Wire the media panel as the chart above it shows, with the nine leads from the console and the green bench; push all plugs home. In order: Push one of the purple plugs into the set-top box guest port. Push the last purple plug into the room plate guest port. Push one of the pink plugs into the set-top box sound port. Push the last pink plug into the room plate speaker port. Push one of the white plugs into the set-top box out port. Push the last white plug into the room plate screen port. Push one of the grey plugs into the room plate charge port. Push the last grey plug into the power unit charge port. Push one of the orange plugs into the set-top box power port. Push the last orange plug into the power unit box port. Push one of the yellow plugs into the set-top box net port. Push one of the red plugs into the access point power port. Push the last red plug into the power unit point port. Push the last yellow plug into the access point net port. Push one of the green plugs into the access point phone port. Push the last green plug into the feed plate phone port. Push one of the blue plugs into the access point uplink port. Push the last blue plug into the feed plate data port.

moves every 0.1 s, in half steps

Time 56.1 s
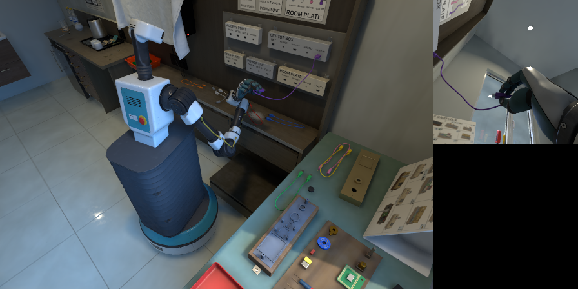C542 R534645504566489425479402495004t515536624i524554625m505556625r490543556l478542551e488706471

R504500514500496498500
R515506541501486492500
R530514567503476488500
R546520585507466489500
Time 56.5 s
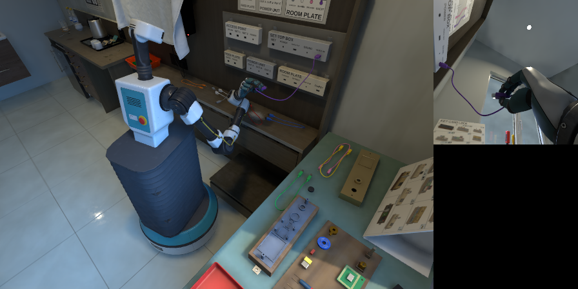C542 R537647511571487431475403493004t515536624i524554625m505556625r490543556l478542551e486708476

R561526592509458493500t502518494i498491497
R572532588509452495500t502520493i498490496m500492496
R577540576504452496500t503522492i497489496m500491496
R577546558497458494500t503523491i497488495m500490495
